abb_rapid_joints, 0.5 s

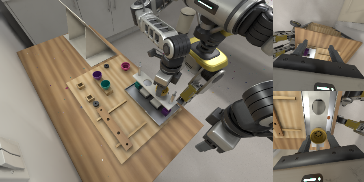R joints 80 -16 -80 71 -103 99 -33, 375 158 955, 0 0 -100, -89 -46 0, 53. L joints 91 79 -82 107 93 -99 -49, 385 394 1011, 1 0 -100, 98 21 0, 72. Torso joints 415. Base. Camera 627 380 1398, -28 -49 -83, -89 46 3
T_ROB_R: MoveAbsJ [80.3,-15.6,-80.0,70.6,-103.1,98.9,-33.0], vmax, fine, tool0;
T_ROB_R: g_MoveTo 53.3;
T_ROB_L: MoveAbsJ [91.2,79.5,-81.6,107.5,93.1,-98.7,-49.4], vmax, fine, tool0;
T_ROB_L: g_MoveTo 72.1;
Set_torso [415.0];
Set_base [0.0,0.0,0.0];

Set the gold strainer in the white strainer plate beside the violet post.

T_ROB_R: MoveAbsJ [78.9,-15.1,-81.4,70.4,-104.0,97.3,-33.6], vmax, fine, tool0;
T_ROB_R: g_MoveTo 51.5;
